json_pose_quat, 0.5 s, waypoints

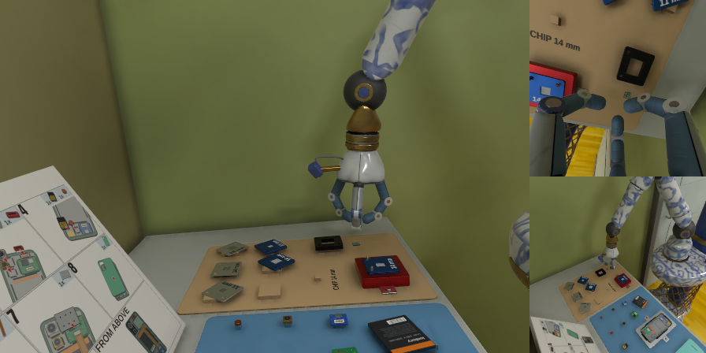R 435 -152 856, 10 -4 -99, -10 -99 3, 25, tips 0 -27 133, 15 9 132, -15 9 132. Camera 442 579 1126, 22 -95 -21, -97 -20 -11
{"arm": {"position": [0.435, -0.152, 0.856], "rotation": [0.016, 0.997, -0.048, 0.052], "gripper": 0.025, "thumb": [0.000, -0.027, 0.133], "index": [0.015, 0.009, 0.132], "middle": [-0.015, 0.009, 0.132]}}

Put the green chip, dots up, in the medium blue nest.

{"arm": {"position": [0.444, -0.176, 0.821], "rotation": [-0.004, 0.988, -0.152, -0.001], "gripper": 0.012, "thumb": [0.000, -0.019, 0.133], "index": [0.016, 0.009, 0.133], "middle": [-0.016, 0.009, 0.133]}}
